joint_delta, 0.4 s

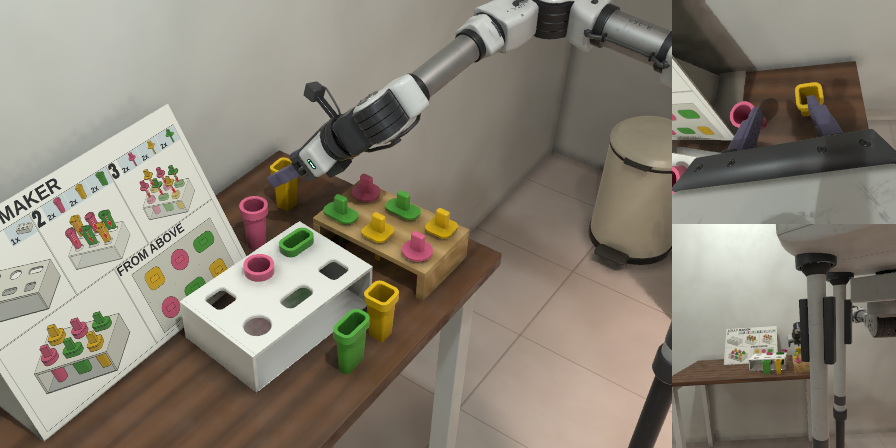R joints -21 96 -102 91 -133 68 87, 596 610 119, 57 48 -67, 64 -77 0, 63. Torso joints 626. Base. Camera -527 980 998, 71 -29 -65, -38 -92 -1

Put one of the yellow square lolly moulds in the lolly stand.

R525497499492497514514500 B500500500
